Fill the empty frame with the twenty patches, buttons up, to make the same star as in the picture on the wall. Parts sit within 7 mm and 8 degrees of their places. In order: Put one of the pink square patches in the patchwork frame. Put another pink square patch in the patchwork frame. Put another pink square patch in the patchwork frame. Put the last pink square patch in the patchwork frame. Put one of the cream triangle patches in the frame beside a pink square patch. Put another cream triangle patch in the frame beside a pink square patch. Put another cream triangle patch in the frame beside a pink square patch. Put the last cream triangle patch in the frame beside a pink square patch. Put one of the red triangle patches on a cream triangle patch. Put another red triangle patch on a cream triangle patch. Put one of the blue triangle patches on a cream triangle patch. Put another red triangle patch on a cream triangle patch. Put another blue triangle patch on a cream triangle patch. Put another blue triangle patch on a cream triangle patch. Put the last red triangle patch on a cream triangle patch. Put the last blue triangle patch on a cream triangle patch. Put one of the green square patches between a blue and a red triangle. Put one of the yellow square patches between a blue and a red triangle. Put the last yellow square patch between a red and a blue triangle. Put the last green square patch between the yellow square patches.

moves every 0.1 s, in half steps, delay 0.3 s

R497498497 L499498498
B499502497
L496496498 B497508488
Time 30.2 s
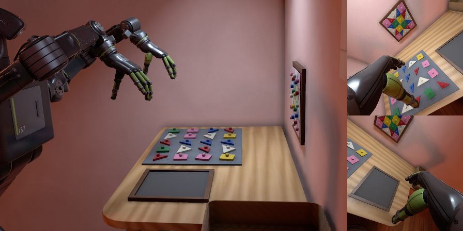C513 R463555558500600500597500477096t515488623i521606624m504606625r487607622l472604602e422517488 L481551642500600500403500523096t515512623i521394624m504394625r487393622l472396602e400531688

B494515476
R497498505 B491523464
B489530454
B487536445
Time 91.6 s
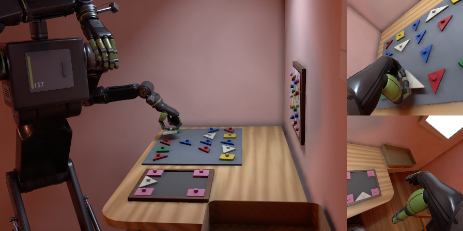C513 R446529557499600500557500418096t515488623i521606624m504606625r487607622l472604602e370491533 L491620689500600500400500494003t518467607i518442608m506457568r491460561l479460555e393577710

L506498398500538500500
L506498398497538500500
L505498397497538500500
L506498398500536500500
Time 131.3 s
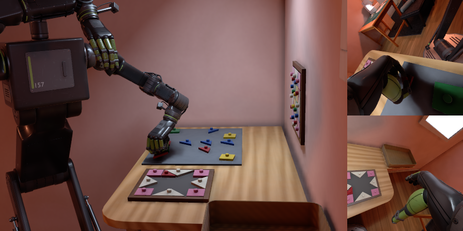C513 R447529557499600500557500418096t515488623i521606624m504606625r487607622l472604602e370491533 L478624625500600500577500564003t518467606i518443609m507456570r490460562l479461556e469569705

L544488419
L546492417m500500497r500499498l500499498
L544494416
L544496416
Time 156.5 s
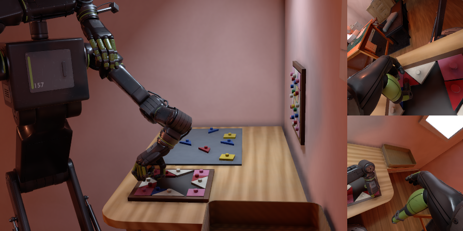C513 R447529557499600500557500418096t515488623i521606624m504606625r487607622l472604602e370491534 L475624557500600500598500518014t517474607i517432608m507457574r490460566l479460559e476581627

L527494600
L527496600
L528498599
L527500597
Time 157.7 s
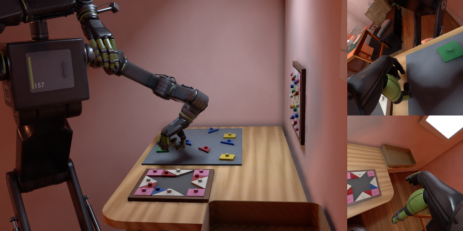C513 R447529557499600500557500418096t515488623i521606624m504606625r487607622l472604602e369491533 L493620619500600500599500516014t517474607i517432608m507457574r490460566l478461560e485568685

L526500603e480458551
L526500603e474480543
L524502600
L520508593
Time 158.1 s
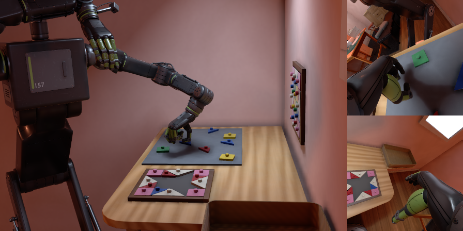C513 R447529557499600500557500418096t515488623i521606624m504606625r487607622l472604602e369491533 L499620641500600499599500516014t517474607i517432608m507457574r490460566l478461560e483555700

L517516577503502500500
L512520555
L504516530
L499508514
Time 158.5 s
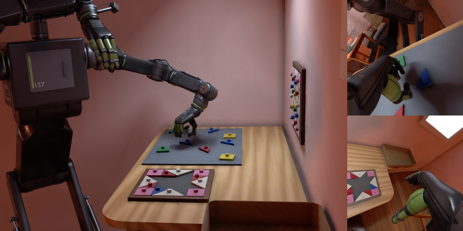C513 R447529557499600500557500418096t515488623i521606624m504606625r487607622l472604602e369491533 L506621662500600499599500516014t517474607i517432608m507457574r490460566l478461560e476553708

hold
hold
hold
L497508497t501495500i501505500
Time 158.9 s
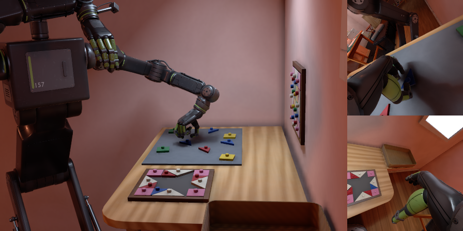C513 R447529557499600500557500418096t515488623i521606624m504606625r487607622l472604602e369491533 L508625670500600500599500515014t517474607i517432608m507457574r490460566l478461560e475554709

L497518497
L497516500i500505500
L497508500t500498500i500505500
Li501505500
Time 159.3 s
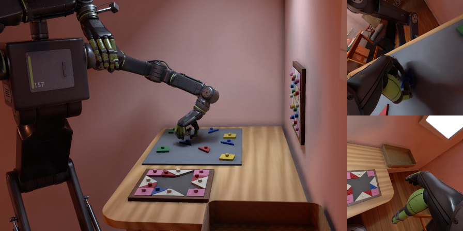C513 R447529557499600500557500418096t515488623i521606624m504606625r487607622l472604602e369491533 L508626670500600500599500515011t517471607i518435608m507457574r490460566l478461560e475554709

Lt500498500i501505500
Lt500497500i501505500
Lt500500499i500501499
Lt500498498i500503498m500500499r500499499l500500499
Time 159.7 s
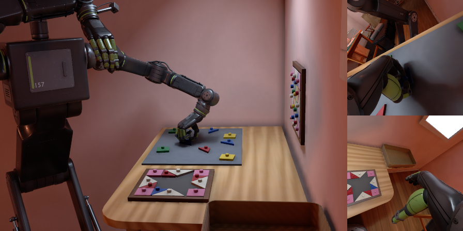C513 R447529557499600500557500418096t515488623i521606624m504606625r487607622l472604602e369491533 L508628670500600500599500515005t518468607i519441608m507457574r490460566l478461560e475555708

Lt500496497i500504497m500500497r500500497l501500497
L497488500
L497476500t500496499i501505498m500500497r500500497l501499497
L496466493500494500500m500500497r500500497l501499497
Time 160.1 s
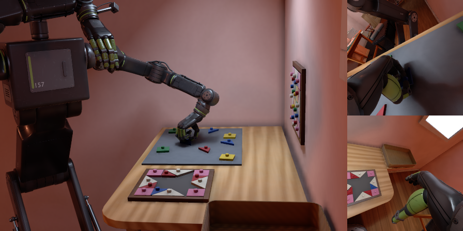C513 R447529557499600500557500418096t515488623i521606624m504606625r487607622l472604602e369491533 L508628670500600500599500515003t518467606i518443608m507457573r490460565l478461559e475555708

L499462483500486500500m500500497r500500497
L498464470500478500500m500500497r500500497l500500498
L498470460500472500500e500500500
L499480452500466500500m500500497r500499497l500500498e503500497
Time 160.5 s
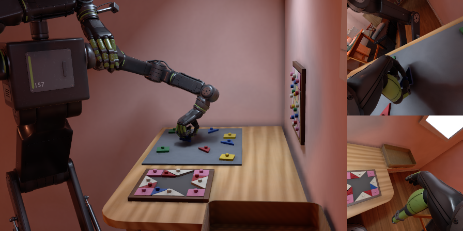C513 R447529557499600500557500418096t515488623i521606624m504606625r487607622l472604602e369491533 L508623668500600500598500519002t517467606i518443608m507456569r490460561l479460555e475554709

L499490449500462500500
L499494449499462498500m500500497l500499498
L499496449499462498500
L498498447500462500500i501506497m500499498r499499499l500499499
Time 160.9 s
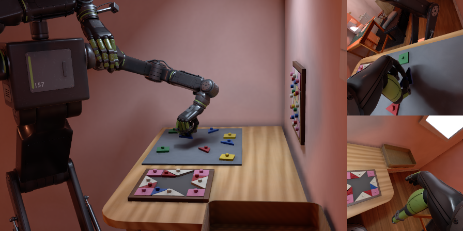C513 R447529557499600500557500418096t515488623i521606624m504606625r487607622l472604602e369491533 L508618659500600501591500540002t517467606i518443608m507456566r491460558l479460553e475554709

L498498447500462500500
L499498449499462498500
L499498449499462498500m500499500r500498499l500499499
L498498447499462498500e499506498
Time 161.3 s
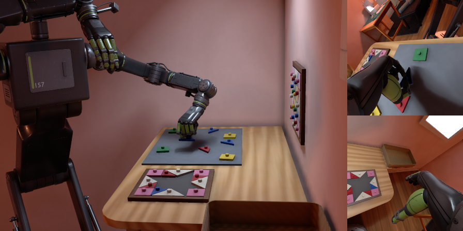C513 R447529557499600500557500418096t515488623i521606624m504606625r487607622l472604602e369491533 L508618647500600501576500565003t517467607i518443608m507456563r490459557l478459551e474558708

L499496449499462498500
L497496450500462500500
L499498449500462500500
L498496447499462498500
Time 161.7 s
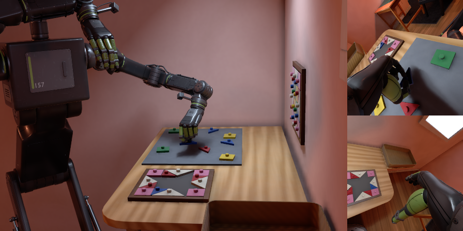C513 R447529557499600500557500418096t515488623i521606624m504606625r487607622l472604602e369491533 L508618636500600500554500584003t517467607i518443608m507455563r490457556l478458551e473560708

L498496447499462498500
L499498449499462498500
L499498449499462498500
L498496447500462500500
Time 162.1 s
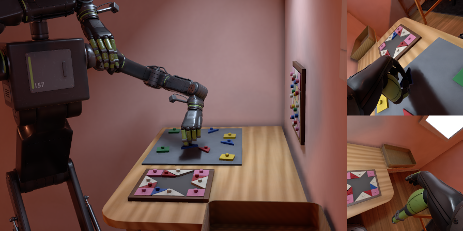C513 R447529557499600500557500418096t515488623i521606624m504606625r487607622l472604602e369491533 L508618623500600500523500597003t517467607i518443608m507455563r490457556l478458550e474562706

L498496447500462500500
L498496447499462498500
L496498449499462498500
L496498449500462500500
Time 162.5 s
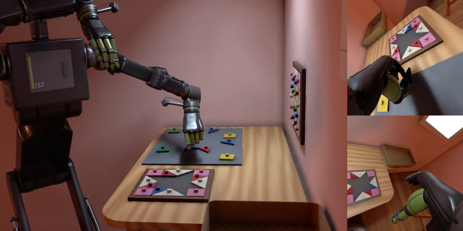C513 R447529557499600500557500418096t515488623i521606624m504606625r487607622l472604602e369491533 L508618612500600501498499600003t517467607i518443608m507455563r490457556l478458550e476562703

L498498447500462500500
L498496447500462500500
L498496447500462500500
L498498447499462498500
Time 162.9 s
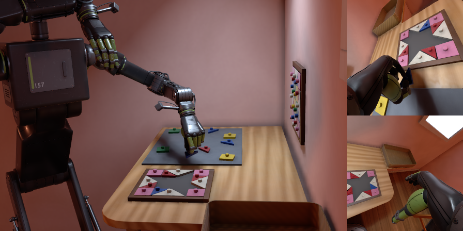C513 R447529557499600500557500418096t515488623i521606624m504606625r487607622l472604602e369491533 L508618601500600501470499595003t517467607i518443608m507455563r490457556l478458550e478567697

L498498447499462498500
L498496447500462500500
L498496447502462499500
L499498449500462497500
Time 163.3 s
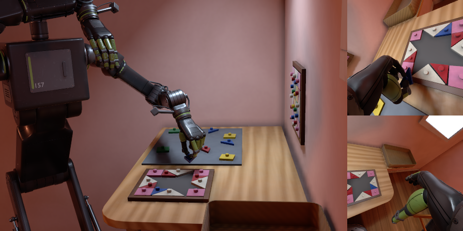C513 R447529557499600500557500418096t515488623i521606624m504606625r487607622l472604602e369491533 L508618589500600500444500583003t517467607i518443608m507455563r490457556l478458550e477579684

L499496449500462497500
L496496449500462500500
L495496447500464500500
L496496449502464499500
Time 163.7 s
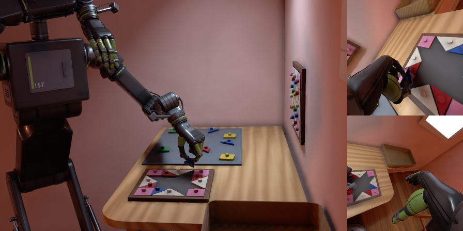C513 R447529557499600500557500418096t515488623i521606624m504606625r487607622l472604602e370491533 L509618577500600500422500562003t517467607i518443608m507455563r490457556l478458550e474588668

L499496449500462497500
L498496447500462497500
L496498449500464500500
L499502452500466500500
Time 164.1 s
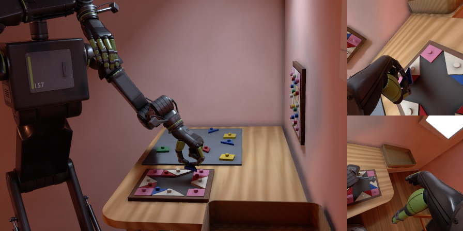C513 R447529557499600500557500418096t515488623i521606624m504606625r487607622l472604602e370491533 L509618566499600500407499537003t517467607i518443608m507455563r490457556l478458550e470592649

L498508457500468497500
L497514469500476497500
L496520480500484500500
L498520491
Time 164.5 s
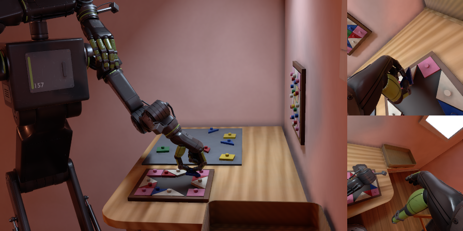C513 R447529557499600500557500418096t515488623i521606624m504606625r487607622l472604602e370491534 L509619555499600500401499511003t517467607i518443608m507455563r490457556l478458550e466591631

L499518498
L498510501
hold
hold
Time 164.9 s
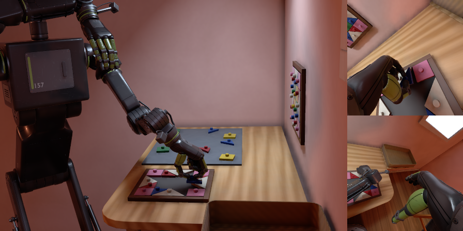C513 R447529557499600500557500418096t515488623i521606624m504606625r487607622l472604602e370491534 L509623551499600500400499500003t517467607i518443608m507455563r490457556l478458550e463590623

L498500501500498500500
L500504500500496500500
L502506499499494498500
L500506500
L498508501
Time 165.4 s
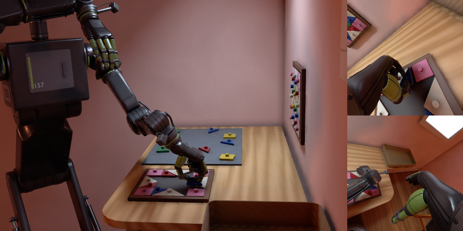C513 R447529557499600500557500418096t515488623i521606624m504606625r487607622l472604602e370491534 L509625551499600500400499500003t517467607i518443608m507455563r490457556l478458550e462590624

L498508501
L500506500
L500504497
L502504496
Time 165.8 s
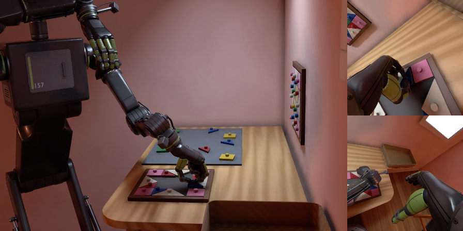C513 R447529557499600500557500418096t515488623i521606624m504606625r487607622l472604602e370491534 L509627550500600500400500497003t517467607i518443608m507455563r490457556l478458550e462590623

L502502496
L502502499
hold
hold
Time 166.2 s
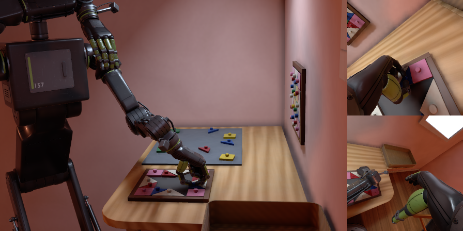C513 R447529557499600500557500418096t515488623i521606624m504606625r487607622l472604602e370491534 L510629550500600500400500497003t517467607i518443608m507455563r490457556l478458550e461590622

hold
Lt501498499i501504498
Lt500499500i500501500
Lt500502500i500498500
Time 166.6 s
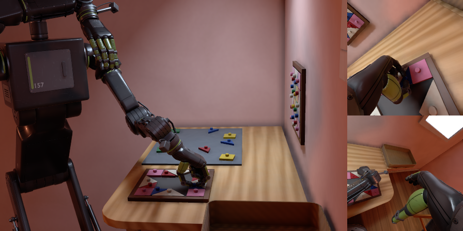C513 R446529557499600500557500418096t515488623i521606624m504606625r487607622l472604602e370491534 L510629550500600500400500497003t517467607i518443608m507455563r490457556l478458550e462590622

Lt500504500i500496500
Lt500506500i499491499m500500501r500501501l500500501
L497496500t499509500i498491499m500501505r500502504l500502504
Lt500503500i499494500m500502507r500501503l501503504
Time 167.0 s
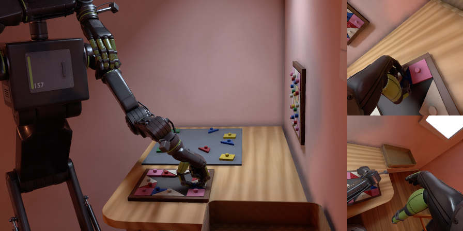C513 R447529557499600500557500418096t515488623i521606624m504606625r487607622l472604602e370491534 L510629550500600500400500497004t517468607i518442608m507455563r490457556l478458550e461590622

Lm500502508r500501506l500501504
L498494501m499500506l500500502
L498486501l500500502
L500476506m500500502r500500502
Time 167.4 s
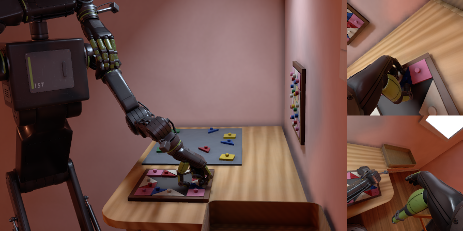C513 R447529557499600500557500418096t515488623i521606624m504606625r487607622l472604602e370491534 L511629549500600500400500497017t517476607i517433608m507456567r490459559l478460554e461590622

L504470517r500500502l501500502
L512468537500498500500m500500501r500500502
L521472563501496502500l500500502e524504545
L527478582501494502500r500501501l500500502
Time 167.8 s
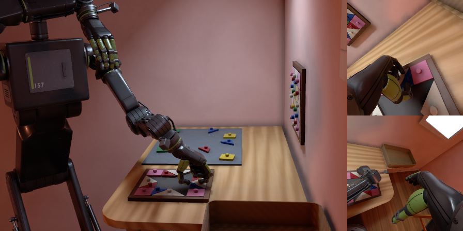C513 R447529557499600500557500418096t515488623i521606624m504606625r487607622l472604602e370491534 L511627550500600500400500497015t518474607i517432608m506456573r490459563l478461556e462590622

L533486592500494500500
L534492597500494500500
L535496598500494500500
L535498598500494500500
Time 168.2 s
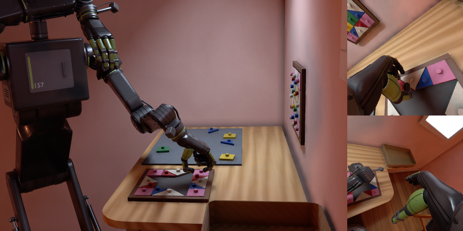C513 R447529557499600500557500418096t515488623i521606624m504606625r487607622l472604602e370491534 L515621562500600500400500494015t518474607i517432608m506457574r490459565l478461559e466591632

L534498600502494499500
L534498600502494499500e512492579
L535498598500494500500
L535498598501492502500
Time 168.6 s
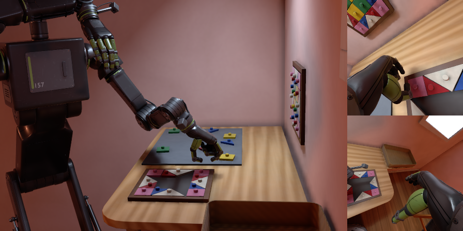C513 R447529557499600500557500418096t515488623i521606624m504606625r487607622l472604602e370491533 L523620584500600499400500490015t518474607i517432608m506457574r490460566l478460559e469593650

L534498600501492502500
L534498600500494500500
L534498600500494500500
L534498600500494500500
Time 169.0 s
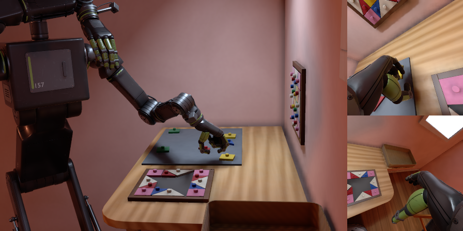C513 R447529557499600500557500418096t515488623i521606624m504606625r487607622l472604602e370491533 L532620606500600500401500485015t518474607i517432608m506457574r490460566l478460559e470591667

L534498600502494499500
L534498600502494499500
L534498600500494500500e490476550
L534498597500494500500e490476545
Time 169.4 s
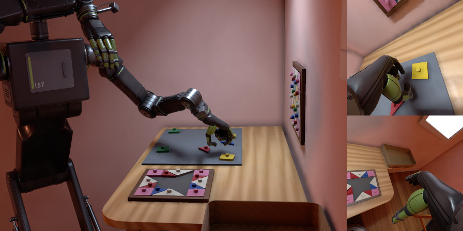C513 R447529557499600500557500418096t515488623i521606624m504606625r487607622l472604602e369491533 L540620628499600500402499481015t518474607i517432608m506457574r490460566l478460559e468588683

L532504591502494499500e490484535
L526512580502494499500e489490525
L518516558
L510514536500498500500
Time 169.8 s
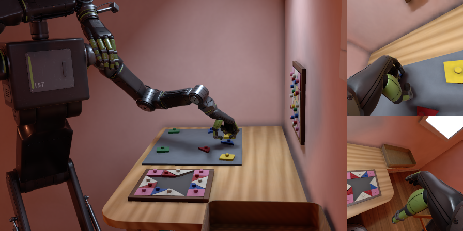C513 R447529557499600500557500418096t515488623i521606624m504606625r487607622l472604602e369491533 L548621650499600500403499477015t518474607i517432608m506457574r490460566l478460559e465583694

L503506519
hold
hold
L497510497t500497500i500503500
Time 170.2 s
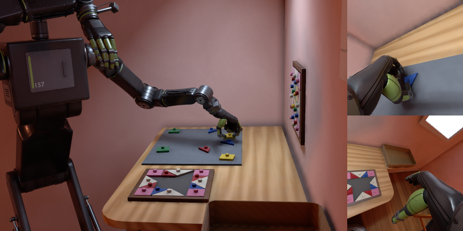C513 R447529557499600500557500418096t515488623i521606624m504606625r487607622l472604602e369491533 L553624663499600500403499474015t518474607i517432608m506457574r490460566l478460559e464581698

L497520497t500495500i501505500
L497516500i501505500
L497506500i501505500
Li500505500
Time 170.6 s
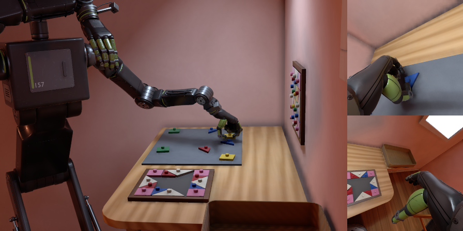C513 R447529557499600500557500418096t515488623i521606624m504606625r487607622l472604602e369491533 L553625663499600500404499474014t518474607i517433608m506457574r490460566l478460559e463582698

Lt500498500i500505500
Lt500497500i500505500
Lt500496500i501506500
L498498501t500501499i500501499
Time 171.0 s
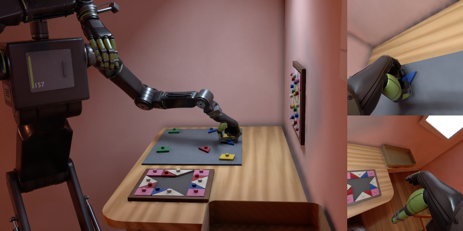C513 R447529557499600500557500418096t515488623i521606624m504606625r487607622l472604602e369491533 L553628663499600500404499474006t518469607i518439608m506457574r490460566l478460559e463583697

L498496501t500499497i500503497m500500499r500500499l501500499
L497488500t501496497i501504496m500500497r500500497l501500497
L496476498i501504498
L492466491500504500500m500500497r500500497
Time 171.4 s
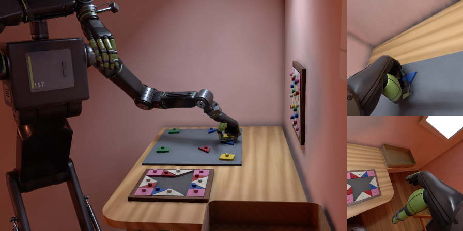C513 R447529557499600500557500418096t515488623i521606624m504606625r487607622l472604602e369491533 L553628663499600500404500474004t517468607i518443609m506457574r490460566l478460559e463583697

L487460482500512500500t499499499i500503499m500500497r500500497l500500498
L479464466500520500500m500500497l500500498
L472470451500528500500m500500497r500499498l500499498
L468480443499534498500e500490513
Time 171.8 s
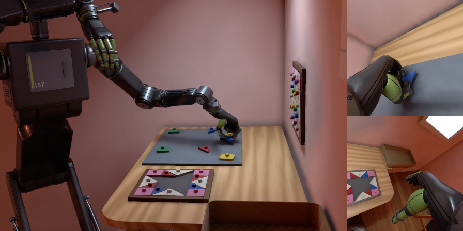C513 R447529557499600500557500418096t515488623i521606624m504606625r487607622l472604602e369491533 L552623662499600500403499476003t518467606i519442608m506456571r490460562l479460556e463582698

L465488440499536498500
L463494437500536500500
L464494436498538501500
L464496436498538501500
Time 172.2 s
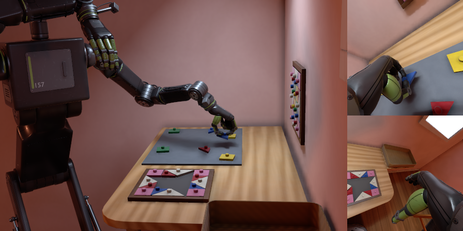C513 R447529557499600500557500418096t515488623i521606624m504606625r487607622l472604602e369491533 L546618651500600500400500498003t518467606i518442608m506456567r490459560l479459554e463580700

L464498439500536500500
L464498439500536500500
L464496436497538500500
L464496436497538500500
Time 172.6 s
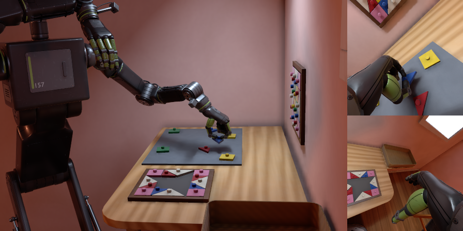C513 R447529557499600500557500418096t515488623i521606624m504606625r487607622l472604602e369491533 L538618637500600501404500527003t518467606i518442608m506456567r490459560l479459554e464579701

L463496437498536501500
L463496437500536500500
L464496439500536500500
L466496437498536501500
